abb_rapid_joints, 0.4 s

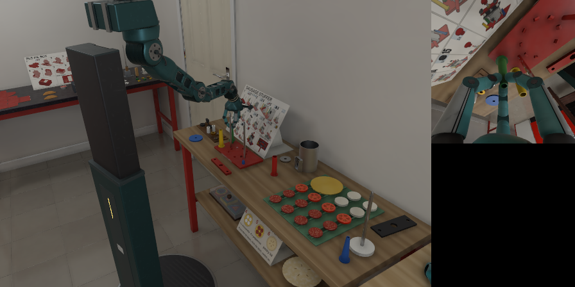R joints -10 42 44 -4 -52 -167, 630 107 125, -11 7 -99, -99 0 11, 10, tips 0 -11 152, 11 6 152, -13 8 152. Torso joints 812. Base. Camera -594 -1078 906, 60 65 -46, 72 -70 -5
MoveAbsJ [-10.3,41.9,43.8,-3.7,-51.9,-166.7], vmax, fine, tool0;
g_MoveTo 9.7;
Set_thumb [0.0,-11.4,151.9];
Set_index [11.2,6.4,152.1];
Set_middle [-13.1,7.6,152.1];
Set_torso [811.7];
Set_base [0.0,0.0,0.0];

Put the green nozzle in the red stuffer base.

MoveAbsJ [-10.3,43.3,37.3,-4.0,-46.7,-166.3], vmax, fine, tool0;
g_MoveTo 0.0;
Set_thumb [0.0,-0.1,145.9];
Set_index [-4.9,-0.6,143.1];
Set_middle [3.9,-2.4,141.4];
